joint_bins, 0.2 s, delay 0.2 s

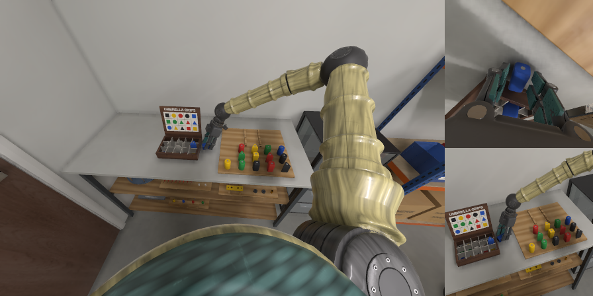R joints 116 45 39 103 -55 -39 -48, 750 -217 34, 7 39 -92, -98 18 1, 46. Torso joints 611. Base. Head -24 46. Camera 124 -34 661, 64 -28 -72, -41 -91 0

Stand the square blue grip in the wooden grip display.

128 128 128 128 128 128 128 104 128 128 128 128 128 128
